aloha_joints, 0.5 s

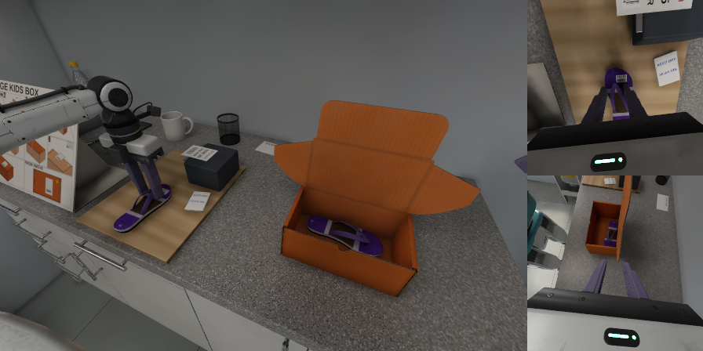R joints 108 42 -89 60 128 -95 -64, 556 -213 245, 0 56 -83, 100 0 0, 39. L joints 82 79 -79 90 89 -93 17, 429 500 39, 0 0 -100, 10 -100 0, 40. Torso joints 373. Base. Head 25 38. Camera 148 37 445, 71 33 -62, 42 -91 0
[1.429, 1.370, -1.372, 1.574, 1.546, -1.627, 0.298, 0.31, 1.891, 0.730, -1.557, 1.049, 2.229, -1.655, -1.119, 0.31, 0.373, 0.000, 0.000, 0.000, 0.437, 0.662]

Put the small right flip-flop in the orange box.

[1.429, 1.370, -1.373, 1.573, 1.545, -1.628, 0.298, 0.26, 1.891, 0.729, -1.557, 1.049, 2.229, -1.655, -1.119, 0.31, 0.373, 0.000, 0.000, 0.000, 0.437, 0.663]
